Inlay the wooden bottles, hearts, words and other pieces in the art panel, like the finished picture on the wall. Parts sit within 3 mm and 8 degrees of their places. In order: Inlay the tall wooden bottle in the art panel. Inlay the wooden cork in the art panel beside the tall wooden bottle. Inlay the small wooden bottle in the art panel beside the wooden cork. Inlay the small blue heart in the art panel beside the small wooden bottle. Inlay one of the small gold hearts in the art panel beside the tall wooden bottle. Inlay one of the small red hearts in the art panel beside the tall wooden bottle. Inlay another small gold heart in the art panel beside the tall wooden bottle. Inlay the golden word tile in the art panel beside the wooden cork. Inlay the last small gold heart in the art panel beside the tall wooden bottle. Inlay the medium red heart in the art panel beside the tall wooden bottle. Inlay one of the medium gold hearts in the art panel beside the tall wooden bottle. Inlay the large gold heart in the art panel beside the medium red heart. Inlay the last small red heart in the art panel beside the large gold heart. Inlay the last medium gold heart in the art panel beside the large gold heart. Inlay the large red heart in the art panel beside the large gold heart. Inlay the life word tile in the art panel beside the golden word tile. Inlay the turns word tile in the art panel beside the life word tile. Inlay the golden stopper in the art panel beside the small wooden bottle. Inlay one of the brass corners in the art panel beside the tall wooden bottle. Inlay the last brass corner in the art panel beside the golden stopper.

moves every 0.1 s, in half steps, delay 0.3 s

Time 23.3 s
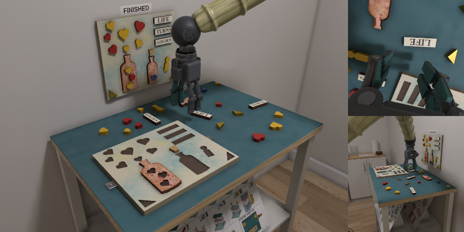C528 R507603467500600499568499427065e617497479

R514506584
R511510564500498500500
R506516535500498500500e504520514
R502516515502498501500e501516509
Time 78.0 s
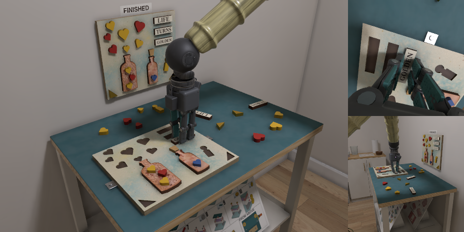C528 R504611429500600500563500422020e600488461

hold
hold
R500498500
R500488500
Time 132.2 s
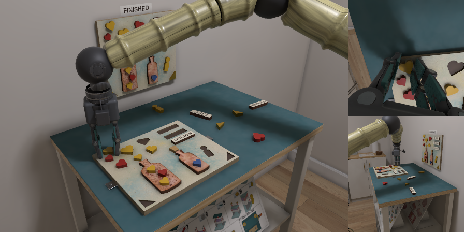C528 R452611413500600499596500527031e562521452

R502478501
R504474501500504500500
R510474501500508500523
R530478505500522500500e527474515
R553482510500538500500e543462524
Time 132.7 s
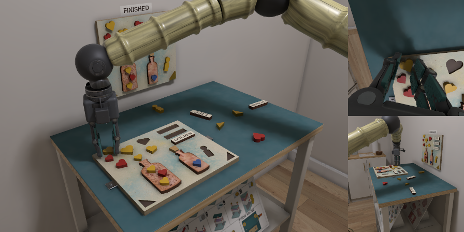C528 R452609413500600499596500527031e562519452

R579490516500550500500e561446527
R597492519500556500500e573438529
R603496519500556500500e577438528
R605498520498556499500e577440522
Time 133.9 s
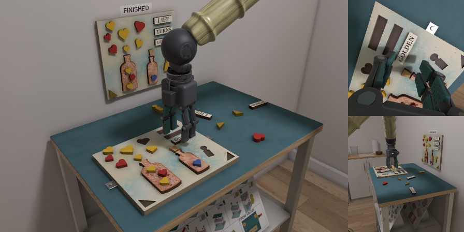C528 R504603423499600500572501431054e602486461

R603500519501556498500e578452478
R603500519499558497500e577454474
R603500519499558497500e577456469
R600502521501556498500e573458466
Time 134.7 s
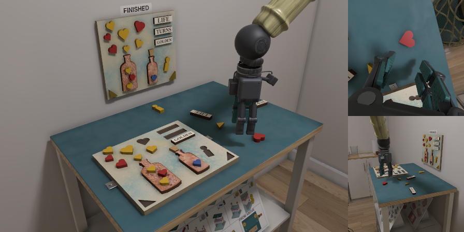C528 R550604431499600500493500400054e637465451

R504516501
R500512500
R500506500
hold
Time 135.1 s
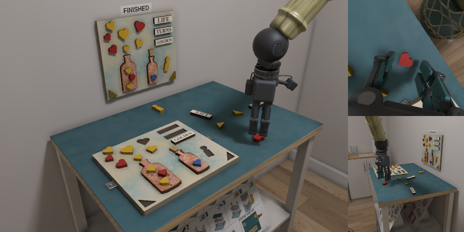C528 R559607433500600500470500404054e641462446

hold
R501512498500502500494
R499522497
R498522499500502500500
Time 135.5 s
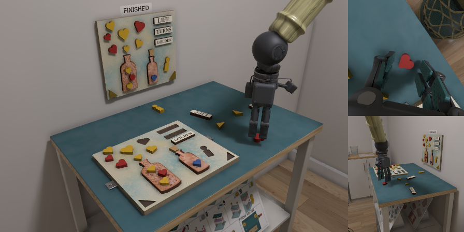C528 R559608433500600500470500405054e639462446

R500516500
R501508498
R499504497500500500477
hold
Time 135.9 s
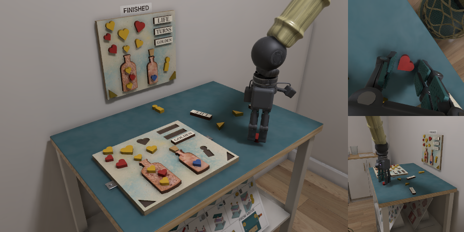C528 R559612433500600500469500405048e635462446

R500500500
hold
R500498500
R500490500e513500504
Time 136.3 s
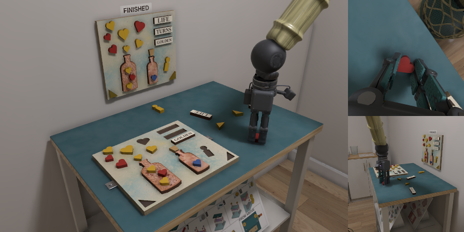C528 R559613433500600500469500405032e634462446

R500478500e524498505
R496466499500496500500e530496503
R488458498500490500500e531498508
R468464496500478500500e513510519
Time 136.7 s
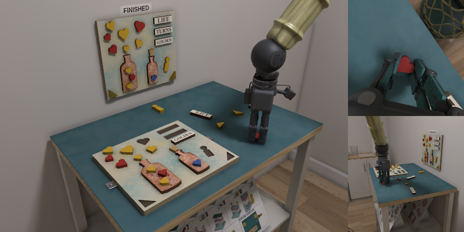C528 R559613433500600500469500405032e635462446

R447474496500462500500e488522532
R436484497500444500500e474534544
R433490494500432500500e468542551
R433496494500428500500e461546551
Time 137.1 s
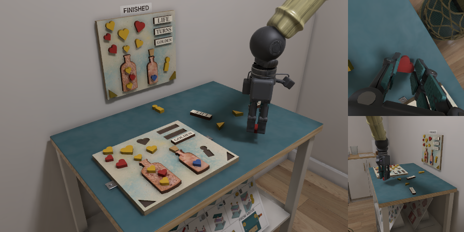C528 R556604433500600500478500403032e640463448

R433500494500428500500e458548548
R432500496499428502500e455548545
R432500496499428502500e454548540
R433500494499426502500e453550536
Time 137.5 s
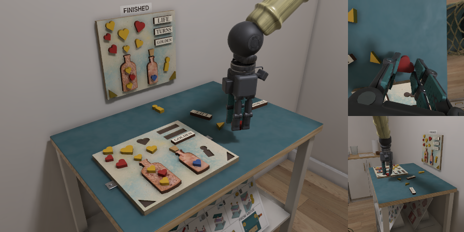C528 R541602432501600500526500403032e633471458

R431502493501426503500e453552531
R433500494501428503500e452550527
R433500494500428500500e451550524
R433500494500428500500e450550520
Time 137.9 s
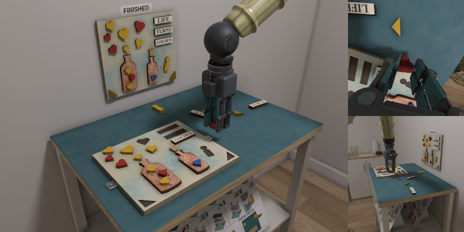C528 R526602431500600500573500432032e623482467

R433502494499426502500e451550516
R433500494499426502500e452548514
R433500494499428502500e449548509
R431502493500428500500e448548505
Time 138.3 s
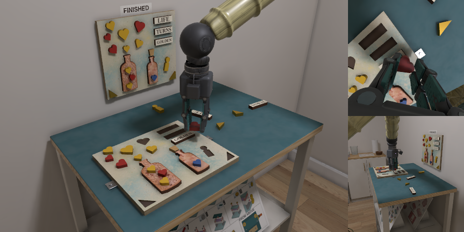C528 R511602430500600500598500481032e611494473

R433502494500428500500e449548503
R435502494499428502500e449548501
R435504494501430503500e451546497
R435506494501438503500
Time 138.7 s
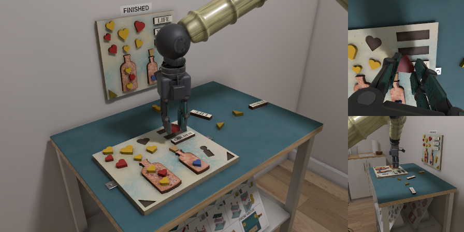C528 R494602428501600499590500543032e597507475

R441510494500452500500
R461514496500470500500
R484518497499486502500
R496514499
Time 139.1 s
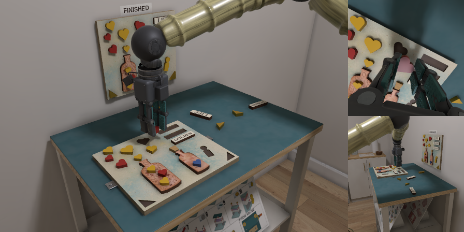C528 R480603427500600499559501581032e586517473

R500510500
R501506498
hold
hold
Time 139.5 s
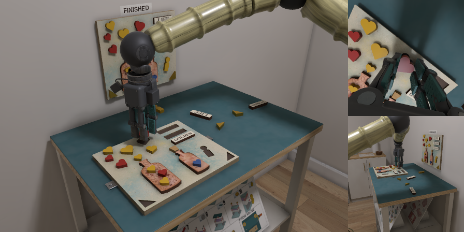C528 R476606427500600499550501587032e584519473

R500500500
hold
R500504500
R500510500
R500512500
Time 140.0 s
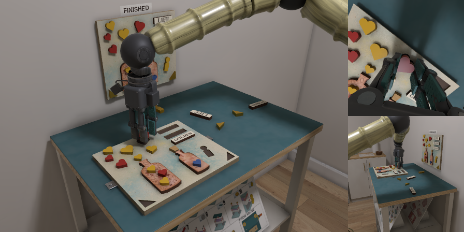C528 R476607427500600499550501586032e583519473

R500512500e497510503
R501512498e497510503
R500512500e497508501
R500506500e498502499
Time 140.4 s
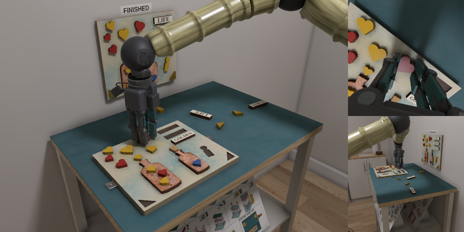C528 R476609427500600499550501586032e583520473

R500502500e498502499
Re498502499
hold
R500502500500500500510
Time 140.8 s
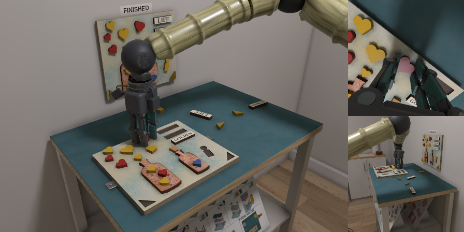C528 R476611427500600499550501586032e583521474

R500502500500500500508
hold
hold
hold
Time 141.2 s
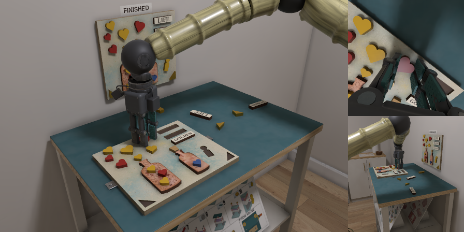C528 R476611427500600499550501586038e583521474

R500490500
R500478500
R504472501
R508474507500502500503
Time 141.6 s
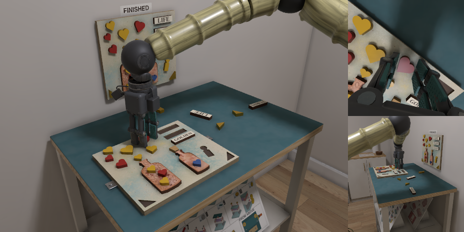C528 R476611427500600499550501586040e583521474

R523478522e526490517
R539482537500502500500e544492528
R556488555e562492538
R569494568e574494544
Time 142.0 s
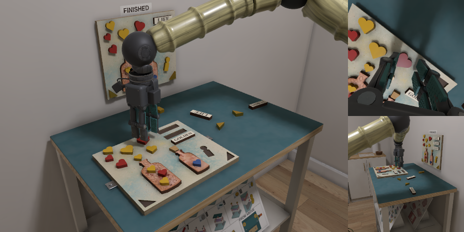C528 R477605428500600499551501586043e585518473

R574498573501502498500e580498546
R574500573e581500542
R572500571e584502541
R573498569500502500500e585504537
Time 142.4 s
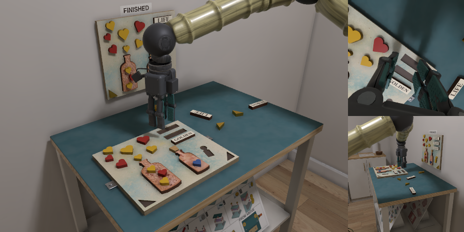C528 R491603441500600499552501586043e598516482

R574502571e585508535
R570504570501502498500e581508529
R559506558e566506523
R545508543e552508516
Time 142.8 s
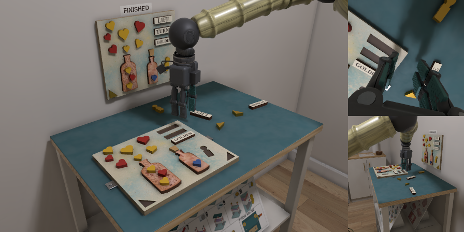C528 R507603457499600499553501585043e617517491

R528514525503502499500e528510511
R513518512e511508505
R503516503
R500510500
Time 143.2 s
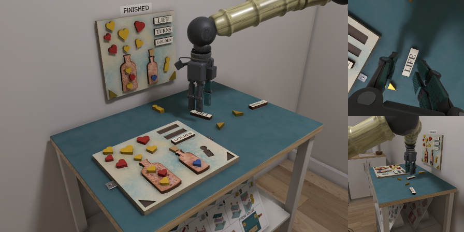C528 R519605469500600499554501584043e633519496

R498504499
hold
hold
hold
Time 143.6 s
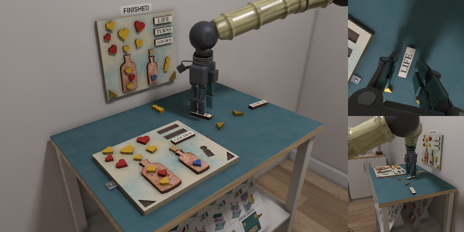C528 R520608470500600500554500584043e634520497

R500512500500502500493
R500522500
R500522500
R501516498
R501510498
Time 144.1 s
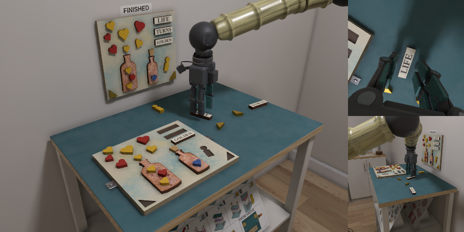C528 R520609470500600500555500584037e633521497

R501504498500500500478
hold
hold
hold
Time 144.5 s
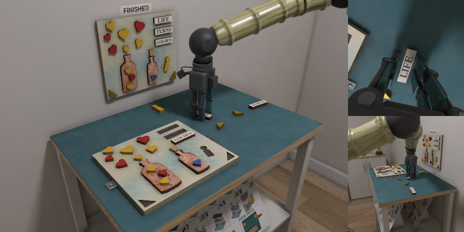C528 R520613470500600500555500583036e633522497

R500498500
R500488500500500500494
R498478499
R497466497500504500500
R492460493500510500500e500486494
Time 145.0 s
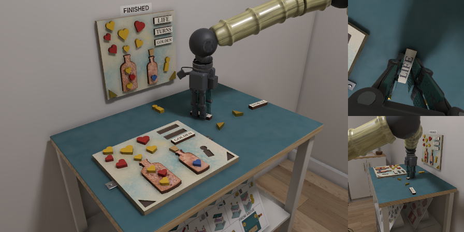C528 R520613470500600500555500583020e633522497

R481464481500524500500e485482489
R471474472500538500500e468476482
R466482468500556500500e462470476
R466490467500570500500e460468473
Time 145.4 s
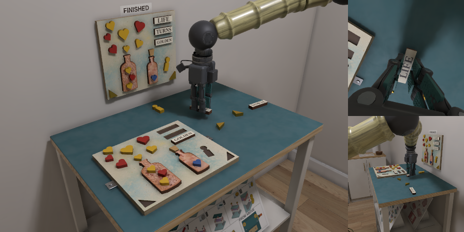C528 R520606469500600500558500581020e633519496

R466494468500576500500e459468470
R466498467500576500500e458468468
R466500467500576500500e458468466
R466498467501576503500e459468464
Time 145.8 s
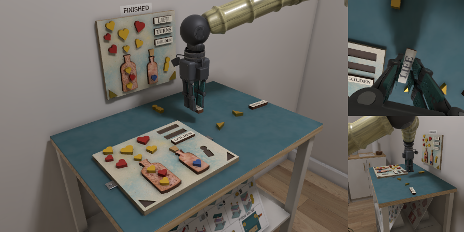C528 R513602463500600500586500552020e625513491

R466500468499578502500e459468464
R468500469500578500500e458468460
R466500467500576500500e457468457
R466502467500574500500e457472457
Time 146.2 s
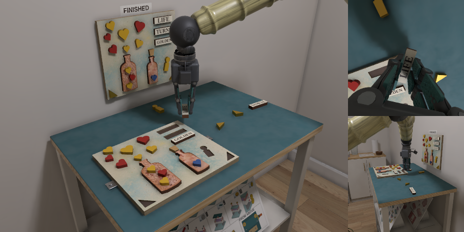C528 R505602455500600500600500495020e616506484

R466504468500564500500
R468510469499548502500
R479514479499528502500
R490516491500514500500
